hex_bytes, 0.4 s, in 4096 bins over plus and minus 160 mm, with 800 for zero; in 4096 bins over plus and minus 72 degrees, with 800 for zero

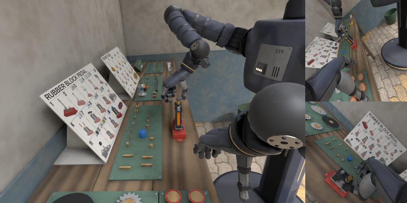R 66 317 662, 0 100 0, -99 0 -13, 7, tips 18 31 106, 18 63 108, 6 43 74, -10 41 66, -22 39 59. L 134 306 284, -1 100 -1, 20 0 -98, 96, tips 15 12 123, 21 -106 124, 4 -106 125, -13 -107 122, -28 -104 102. Base. Camera 447, -3 42 91, 100 7 0

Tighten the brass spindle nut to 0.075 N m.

8A0790803800800800EE08008008008008008008008008008008008008008008008008008008008008000008008008008008008008008008008008008008008008008008007FE
